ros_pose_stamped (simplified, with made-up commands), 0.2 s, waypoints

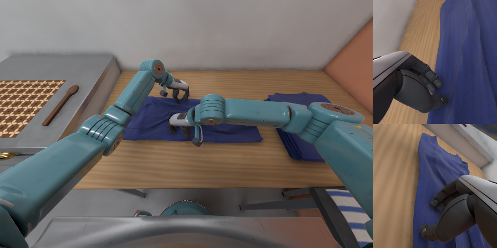R 439 28 823, 0 0 -100, 50 86 0, 40, tips 15 20 124, 21 75 126, 4 74 126. L 639 27 822, 0 0 -100, -50 86 0, 15, tips 15 -31 124, 21 -62 125, 4 -62 125. Base. Head 0 55. Camera 172 0 1276, 57 0 -82, 0 -100 0
right_pose: {position: {x: 0.4393, y: 0.0280, z: 0.8231}, orientation: {x: 0.261, y: 0.965, z: 0.002, w: 0.001}}
right_gripper: {position: 0.0398}
right_thumb: {thumb_x: 0.0151, thumb_y: 0.0197, thumb_z: 0.1243}
right_index: {index_x: 0.0206, index_y: 0.0746, index_z: 0.1256}
right_middle: {middle_x: 0.0045, middle_y: 0.0742, middle_z: 0.1256}
left_pose: {position: {x: 0.6390, y: 0.0271, z: 0.8221}, orientation: {x: -0.261, y: 0.965, z: -0.001, w: 0.002}}
left_gripper: {position: 0.0155}
left_thumb: {thumb_x: 0.0154, thumb_y: -0.0314, thumb_z: 0.1243}
left_index: {index_x: 0.0212, index_y: -0.0619, index_z: 0.1252}
left_middle: {middle_x: 0.0044, middle_y: -0.0619, middle_z: 0.1251}
base: {forward: 0.0000, left: 0.0000, turn_left: 0.000}
head: {pan: 0.001, tilt: 0.959}

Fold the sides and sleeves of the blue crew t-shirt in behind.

right_pose: {position: {x: 0.4393, y: 0.0280, z: 0.8201}, orientation: {x: 0.261, y: 0.965, z: 0.002, w: 0.000}}
right_gripper: {position: 0.0395}
right_thumb: {thumb_x: 0.0150, thumb_y: 0.0199, thumb_z: 0.1243}
right_index: {index_x: 0.0206, index_y: 0.0745, index_z: 0.1256}
left_pose: {position: {x: 0.6390, y: 0.0261, z: 0.8191}, orientation: {x: -0.261, y: 0.965, z: -0.001, w: 0.002}}
left_gripper: {position: 0.0157}
left_thumb: {thumb_x: 0.0155, thumb_y: -0.0316, thumb_z: 0.1243}
left_index: {index_x: 0.0212, index_y: -0.0615, index_z: 0.1252}
